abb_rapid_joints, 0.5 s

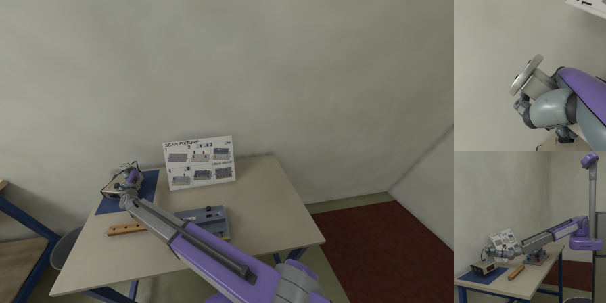R joints -40 75 277 61 40 28, 829 529 182, 74 67 3, 67 -74 12, 0, tips 37 62 104, 19 31 72, 6 28 73, -8 26 67, -18 28 63. Torso joints 709. Base. Head -16 39. Camera 40 151 839, 74 -22 -63, -28 -96 0
MoveAbsJ [-40.4,74.7,276.8,61.4,40.4,27.6], vmax, fine, tool0;
g_MoveTo 0.0;
Set_thumb [36.6,61.6,103.8];
Set_index [19.1,31.5,72.0];
Set_middle [5.7,28.4,73.4];
Set_ring [-7.6,25.7,67.4];
Set_little [-18.3,28.3,62.8];
Set_torso [709.0];
Set_base [0.0,0.0,0.0];
Set_head [-16.3,39.3];

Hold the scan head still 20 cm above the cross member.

MoveAbsJ [-40.3,80.8,255.6,67.2,46.0,15.2], vmax, fine, tool0;
Set_thumb [35.3,73.5,96.7];
Set_index [20.0,29.4,69.9];
Set_middle [5.8,28.4,73.5];
Set_ring [-7.9,25.6,68.0];
Set_little [-13.7,29.0,56.8];
Set_base [0.0,-0.1,0.0];
